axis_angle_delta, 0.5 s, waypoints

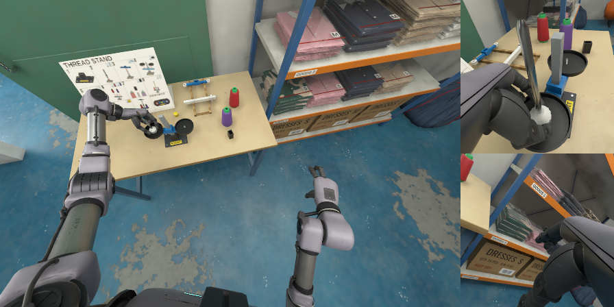R 408 -291 119, 42 -6 -90, 90 -5 43, 96, tips 15 -12 123, 26 105 124, 5 106 125, -11 40 66, -27 38 59. L 553 441 109, -27 -39 -88, -87 50 5, 15, tips 17 -26 124, 22 -66 125, 5 -45 63, -12 -43 56, -28 -40 51. Base. Head 9 67. Camera 218 9 739, 39 6 -92, 16 -99 0

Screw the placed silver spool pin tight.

right position: 0.0 0.1 0.0; rotation: 0.85 0.26 0.47 0.2; thumb: 0.0 0.0 0.1; index: 0.0 0.0 0.0; middle: 0.0 0.0 0.0; ring: 0.0 0.0 -0.1; little: 0.0 0.0 0.0
left position: 0.1 0.2 0.2; rotation: 0.10 0.02 -0.99 4.6; gripper: 1.7; thumb: 0.0 0.2 0.0; index: 0.0 -0.1 0.0; middle: 0.0 0.0 0.1; ring: 0.0 0.0 0.0; little: 0.0 0.1 0.1
base: 0.0 0.0 0.0
